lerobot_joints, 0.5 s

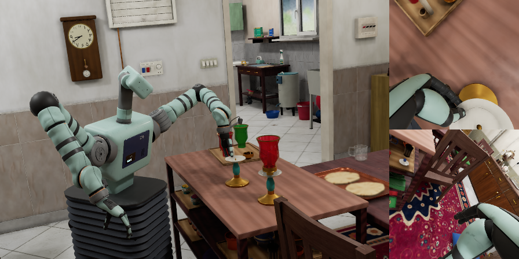R joints 19 146 -51 135 42 1 84, 353 -436 83, -9 1 -100, 100 1 -9, 81, tips 13 -10 103, 18 89 104, 3 90 105. L joints 121 99 -109 128 -99 77 -18, 453 286 121, 51 -51 -69, 51 -47 72, 0, tips 13 -33 104, 18 -45 104, 4 -45 104. Torso joints 157. Base. Camera 1194 -1358 683, -48 85 -23, 88 47 -9
{"right_j1.pos": 19.4, "right_j2.pos": 145.6, "right_j3.pos": -50.6, "right_j4.pos": 134.7, "right_j5.pos": 41.6, "right_j6.pos": 0.8, "right_j7.pos": 84.3, "right_grip.pos": 100, "right_thumb_x.pos": 12.7, "right_thumb_y.pos": -10.4, "right_thumb_z.pos": 103.3, "right_index_x.pos": 17.8, "right_index_y.pos": 89.0, "right_index_z.pos": 104.3, "right_middle_x.pos": 3.4, "right_middle_y.pos": 89.6, "right_middle_z.pos": 105.3, "left_j1.pos": 120.5, "left_j2.pos": 99.2, "left_j3.pos": -109.3, "left_j4.pos": 127.8, "left_j5.pos": -99.5, "left_j6.pos": 76.9, "left_j7.pos": -17.9, "left_grip.pos": 0, "left_thumb_x.pos": 12.8, "left_thumb_y.pos": -32.5, "left_thumb_z.pos": 103.8, "left_index_x.pos": 17.6, "left_index_y.pos": -45.3, "left_index_z.pos": 104.5, "left_middle_x.pos": 3.9, "left_middle_y.pos": -45.2, "left_middle_z.pos": 104.0, "t1.pos": 157.0, "forward.pos": 0.0, "left.pos": 0.0, "turn_left.pos": 0.0}

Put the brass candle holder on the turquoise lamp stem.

{"right_j1.pos": 19.3, "right_j2.pos": 145.5, "right_j3.pos": -50.5, "right_j4.pos": 134.7, "right_j5.pos": 41.7, "right_j6.pos": 0.8, "right_j7.pos": 84.4, "right_grip.pos": 100, "right_thumb_x.pos": 12.7, "right_thumb_y.pos": -10.4, "right_thumb_z.pos": 103.3, "right_index_x.pos": 17.8, "right_index_y.pos": 89.0, "right_index_z.pos": 104.3, "right_middle_x.pos": 3.4, "right_middle_y.pos": 89.6, "right_middle_z.pos": 105.3, "left_j1.pos": 122.4, "left_j2.pos": 103.3, "left_j3.pos": -108.5, "left_j4.pos": 127.5, "left_j5.pos": -101.7, "left_j6.pos": 87.4, "left_j7.pos": -21.0, "left_grip.pos": 59, "left_thumb_x.pos": 12.8, "left_thumb_y.pos": -6.5, "left_thumb_z.pos": 104.3, "left_index_x.pos": 17.7, "left_index_y.pos": -72.6, "left_index_z.pos": 105.5, "left_middle_x.pos": 3.7, "left_middle_y.pos": -71.6, "left_middle_z.pos": 105.0, "t1.pos": 157.0, "forward.pos": -0.1, "left.pos": -0.1, "turn_left.pos": 0.0}
